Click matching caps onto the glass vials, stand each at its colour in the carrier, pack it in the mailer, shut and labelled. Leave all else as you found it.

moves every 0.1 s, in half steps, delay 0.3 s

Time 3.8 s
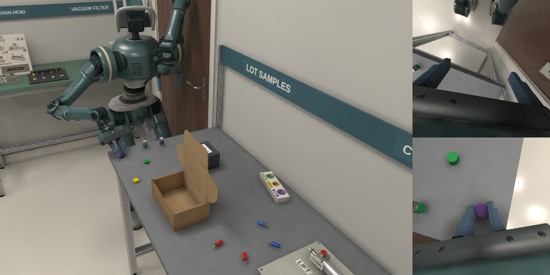C530 R408714575548579462438500421024e317684632 L455667668500600501576500565110e470564723

R570456549500482500500
R575466552500478500500
R574474554500476500500
R571484559500482500500
R571492565500488500500
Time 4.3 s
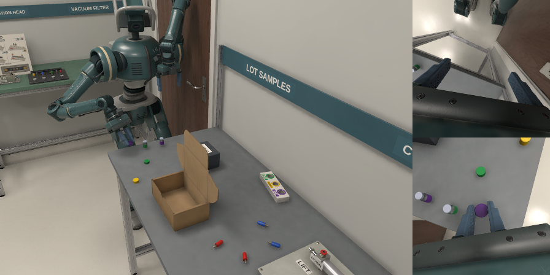C530 R421701584552579468448500415024e327684622 L455667668500600501576500565110e470564723

R568500569
R563506566
R547516548501498497500
R528522529
R511518513
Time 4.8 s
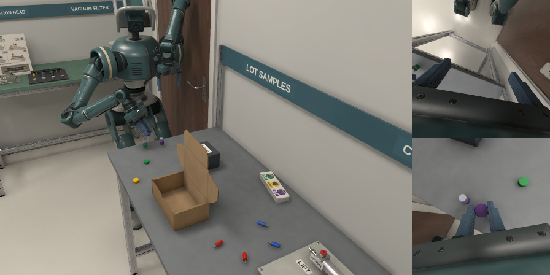C530 R440698601555579474458499409024e346692618 L455667668500600501576500565110e470564723

R503506503500500500500
hold
hold
R518504490
R534510481e537508499
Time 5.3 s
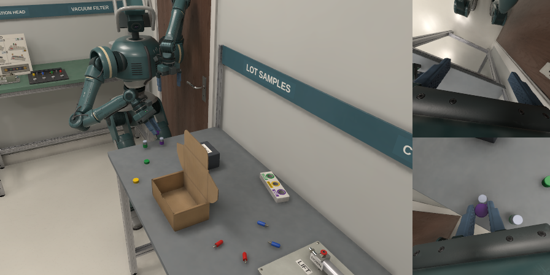C530 R445702606556579475459500409024e349694619 L455667668500600501576500565110e470564723

R532514481501500502500e532510500
R519516488
R507518496
R502520499
R500524500
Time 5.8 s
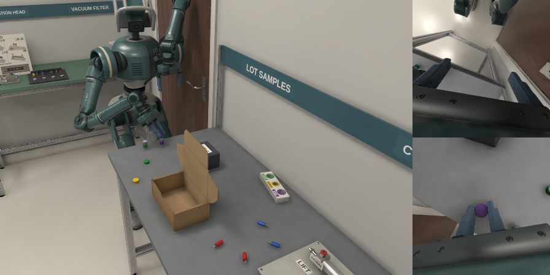C530 R451705603555580475459500409024e354696619 L455667668500600501576500565110e470564723

R500528500501500504500
R498532501502500508500
R498544501505500509500
R498544501
hold
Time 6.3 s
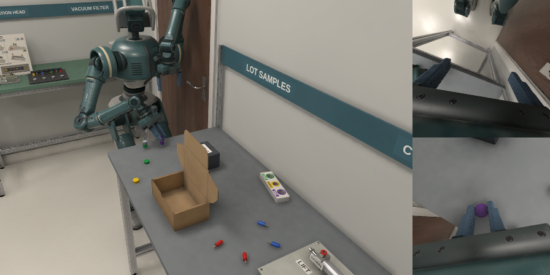C530 R451708603555579475459499409024e353696620 L455667668500600500576500565110e470564723

hold
hold
R500518500504500505500
R497490499501500502500
R493456498500498500500
R485422492497496499500
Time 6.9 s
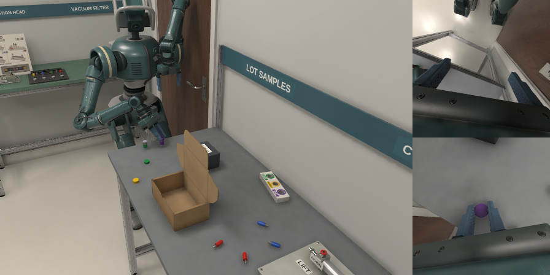C530 R451708603556579475459499409024e353697620 L455667668500600500576500565110e470564723

R465412484500492500500
R447414473500488500500
R433418467500486500500e454454473
R426422467500486500500e448454481
R426426465500486500500e447454485
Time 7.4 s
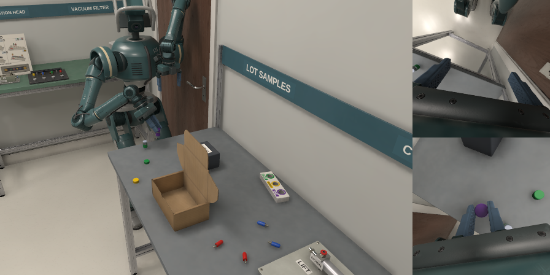C530 R444691599557579478464499407024e351689613 L456667668500600501576500565110e470564723

R425426463500486500500
R425428463501488502500
R426426465501488502500
R426428465500486500500e454444494
R428430466500484500500e449438497
